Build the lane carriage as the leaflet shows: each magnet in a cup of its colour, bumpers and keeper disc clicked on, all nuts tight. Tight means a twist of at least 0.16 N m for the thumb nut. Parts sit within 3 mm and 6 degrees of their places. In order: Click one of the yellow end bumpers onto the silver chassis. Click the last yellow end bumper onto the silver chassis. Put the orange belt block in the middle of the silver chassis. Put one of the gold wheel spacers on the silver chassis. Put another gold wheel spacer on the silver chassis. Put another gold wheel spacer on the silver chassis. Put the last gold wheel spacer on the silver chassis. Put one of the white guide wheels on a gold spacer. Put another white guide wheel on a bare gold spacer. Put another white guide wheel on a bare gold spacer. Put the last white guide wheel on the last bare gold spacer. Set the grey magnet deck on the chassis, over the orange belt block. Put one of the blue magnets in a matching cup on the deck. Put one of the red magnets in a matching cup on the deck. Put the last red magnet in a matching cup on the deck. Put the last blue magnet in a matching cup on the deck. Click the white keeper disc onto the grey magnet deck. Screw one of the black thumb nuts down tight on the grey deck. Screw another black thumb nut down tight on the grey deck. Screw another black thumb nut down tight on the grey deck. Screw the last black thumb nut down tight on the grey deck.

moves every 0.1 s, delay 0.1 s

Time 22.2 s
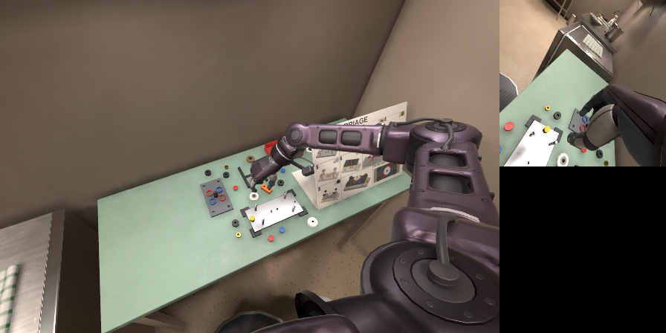C553 R508642338500600500404500472019t513518605i513561605m505537562r492534556l482533550e578572310

B498466523
B498462526
B498458530
B498454532
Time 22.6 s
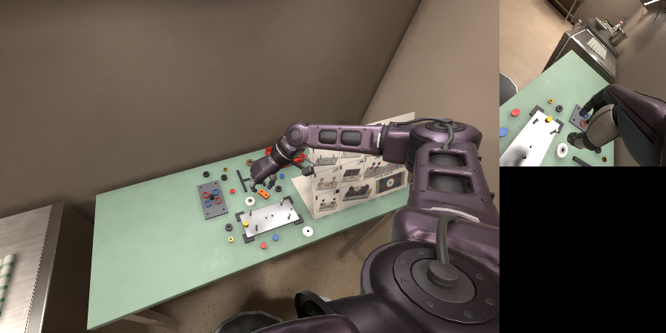C553 R508642338500600500404500472019t513518605i513561605m505537562r492534556l482533550e578572311

B498450534
B498448536
B498445539
B498443540
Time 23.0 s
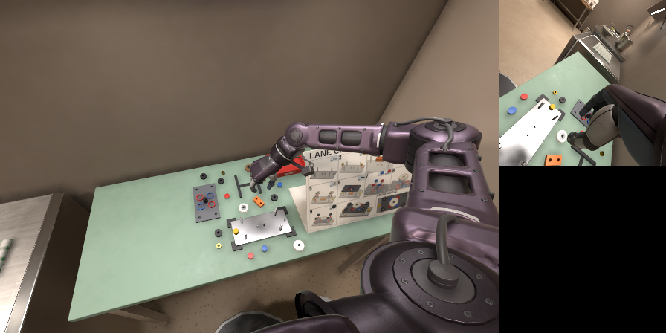C553 R507642338500600500404500472019t513518605i513561605m505537562r492534556l482533550e577572309

B498441541
B498441541
B498440542
B498441541
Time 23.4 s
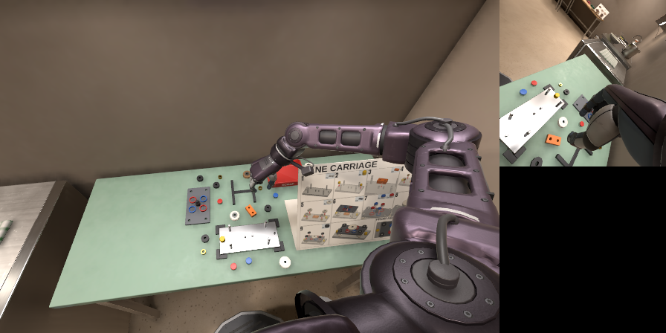C553 R507642337500600500404500472019t513518605i513561605m505537562r492534556l482533550e577572311

B498440542
B497440541
B497442540
B498444539
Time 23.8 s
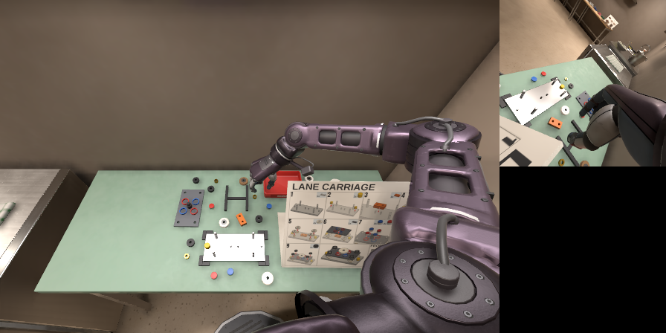C553 R507642337500600500404500472019t513518605i513561605m505537562r492534556l482533550e576572309

B498448537
B498449535
B498453532
B498457530
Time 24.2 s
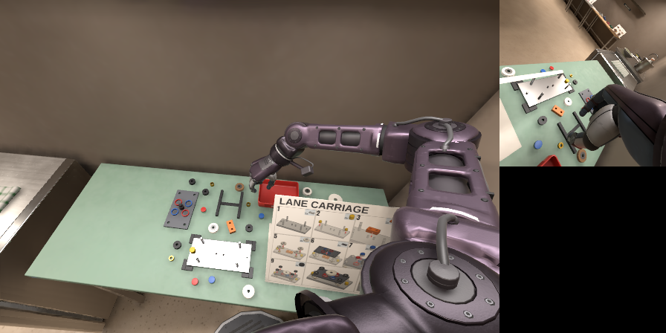C553 R507642337500600500404500472019t513518605i513561605m505537562r492534556l482533550e576572309

B498461527
B498465525
B499470521
B499475517
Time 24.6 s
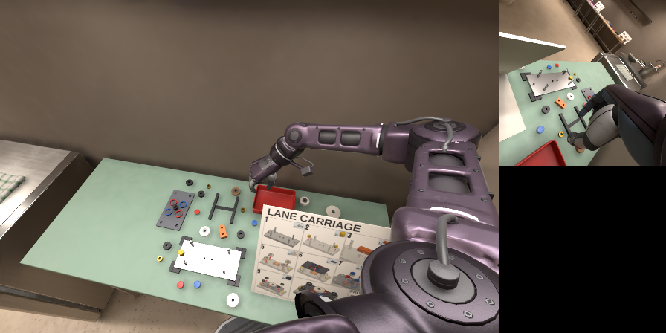C553 R507642337500600500404500472019t513518605i513561605m505537562r492534556l482533550e577572311

B499480514
B499485511
B499490507
hold
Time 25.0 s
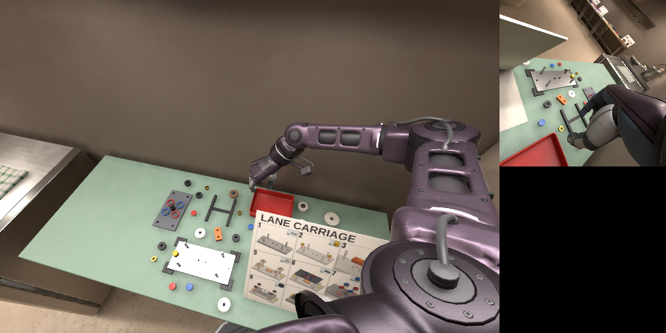C553 R507642337500600500404500472019t513518605i513561605m505537562r492534556l482533550e577572311

hold
hold
hold
hold
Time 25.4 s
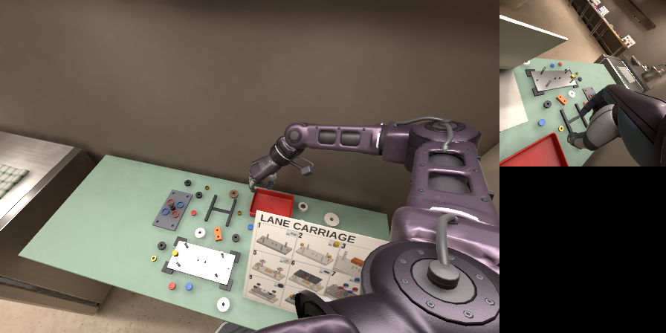C553 R507642337500600500404500472019t513518605i513561605m505537562r492534556l482533550e578572311

hold
hold
hold
R511508493500503500500
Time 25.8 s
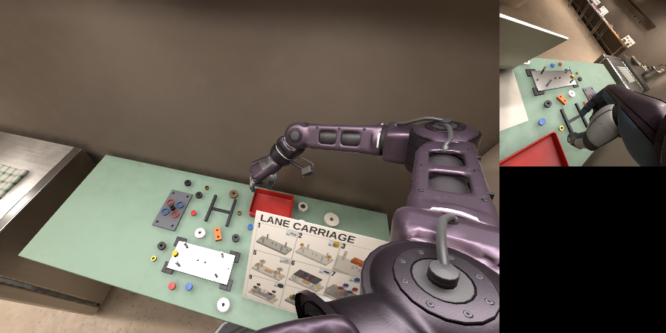C553 R507642337500600500404500472019t513518605i513561605m505537562r492534556l482533550e578572311

R525518487500506500500
R538526482500509500500
R544530479500510500500
R546533478500511500500
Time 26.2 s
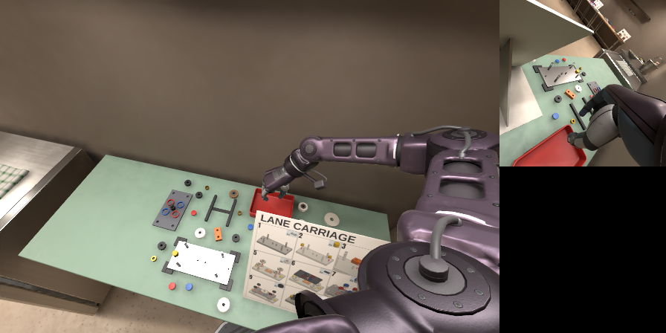C553 R521651332500600500402500482019t513518605i513561605m505537562r492534556l482533550e586572304

R545535478500511500500
R541538480500511500500
R535542482500511499500
R521548486500510499500
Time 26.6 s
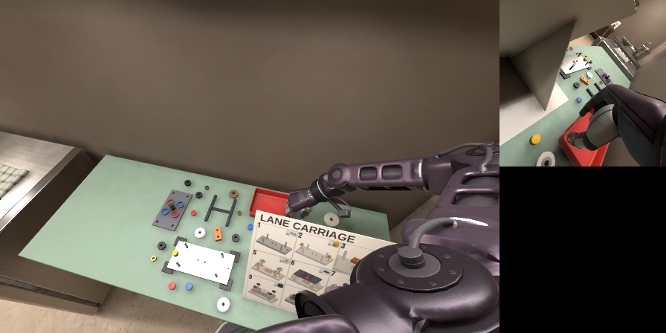C553 R536665325500600500400499496019t513518605i513561605m505537562r492534556l482533550e591572298

R507549490501509500500
R499542490
R497531489
R497522491
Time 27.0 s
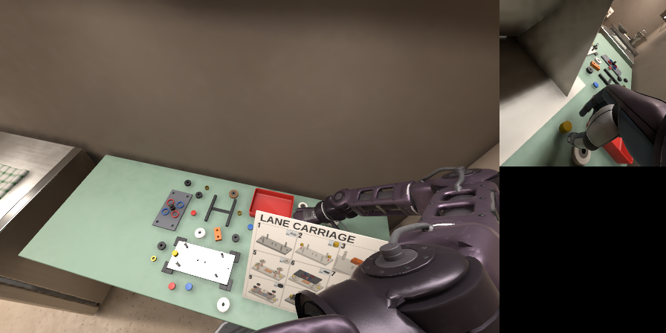C553 R540683320500600500400500506019t513518605i513561605m505537562r492534556l482533550e589583295

R498515494500500499500
R498508497
R499503499
hold
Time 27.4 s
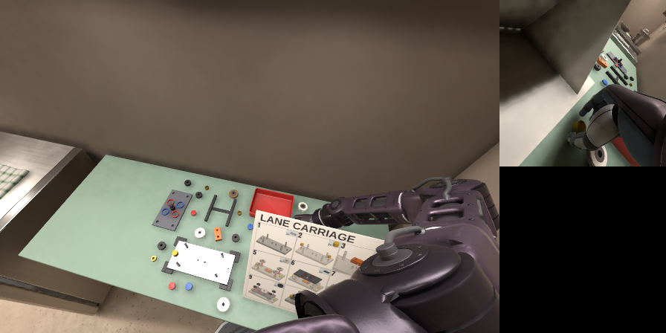C553 R539688318500600500400500506019t513518605i513561605m505537562r492534556l482533550e587589293

hold
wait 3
R498499501
hold
hold
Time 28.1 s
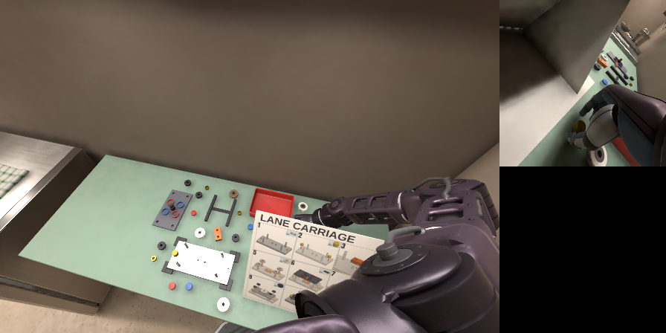C553 R539688319500600500400500506019t513518605i513561605m505537562r492534556l482533550e587589293

hold
R501500502t500506499i500496500
R503500503
R503500502t500505500i500496500
Rt500503500i500496500
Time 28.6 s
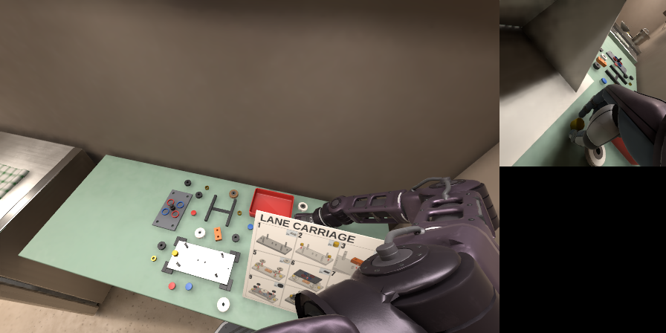C553 R540688320500600500400500506011t513523604i513557605m505537562r492534556l482533550e587589293

Rt500503500i500496500
Rt500504500i500496500
Rt500504500i500495500
Rt499500500i500498500
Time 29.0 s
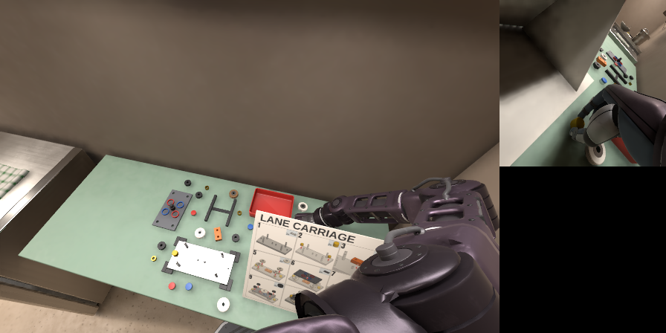C553 R540688320500600500400500506007t513526605i513553606m505537562r492534556l482533550e587589293

Rt500504499i501495499r500500499
R499497501t501509497i502491497m500500497r500500498l501500498
R500485505t501512496i501489496
R501470510i501490496r500500498
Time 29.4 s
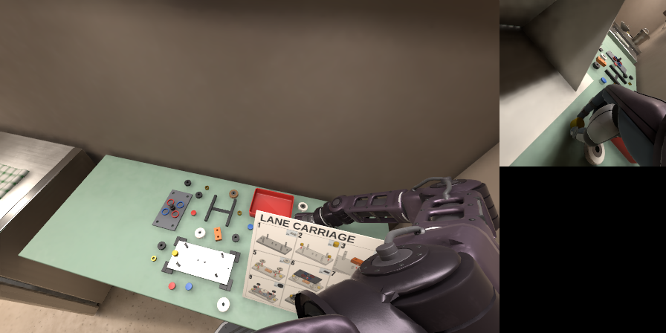C553 R540687320500600500400500506005t513527604i514552605m505537561r492534554l482533549e587589293

R501456511500501500500t501512496i501489496m500500497r500500498l501500498
R497449511500502500500t501511497r500500498
R482456515m500500497r500500498l500500498
R465469521500502500500
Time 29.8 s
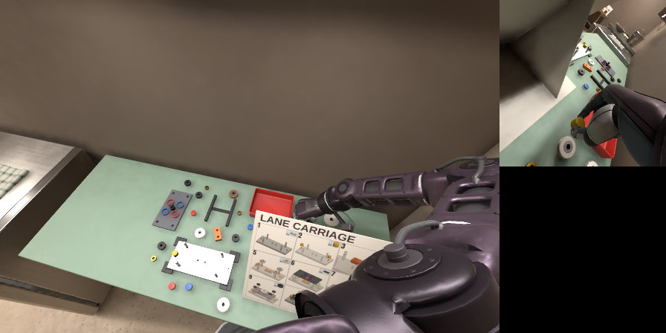C553 R538668326500600501400500508004t513527604i513551605m506537557r492534552l483533546e592575296

R452485526499502500500m500500498r500500498l500500498
R448494529499503500500
R447499530500503500500m500500498r500500498l500501498
R448499530501503500500e463513527
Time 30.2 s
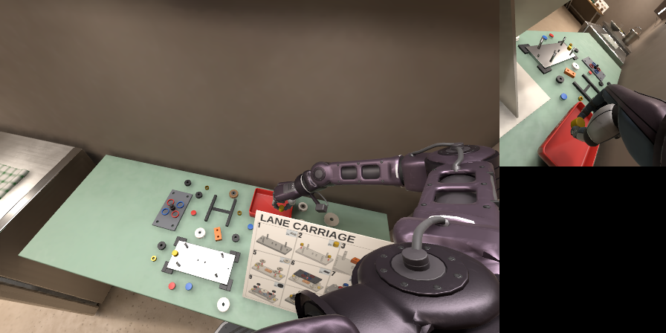C553 R522664335500600500401501511004t513528604i513551605m506537555r492534550l482533545e586577302

R448499529e460511526
R447499529500502500500m500501498r500501499l500501499e457511524
R447500528500503500500e455512521
R448499529e452512518
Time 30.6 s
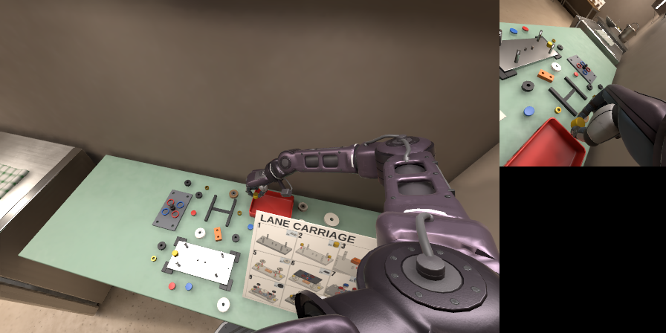C553 R500664347500600499401500514004t513528604i513551605m506538553r492535548l482534543e569582312

R449499528501503500500r499501499l500501500
R450499527
R458500523501502500500
R467499518
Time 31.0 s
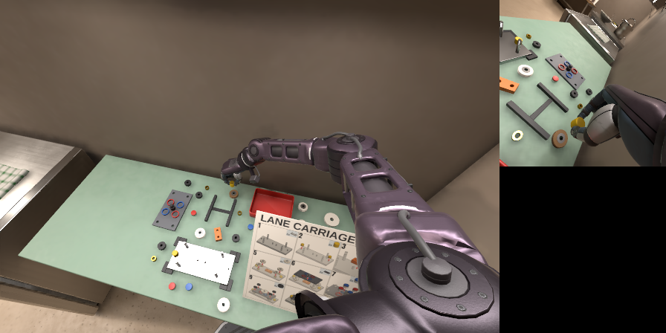C553 R479664359500600499401501517005t513528604i513551605m506538552r491536547l482535543e544588319

R481499510501501500500
hold
hold
hold
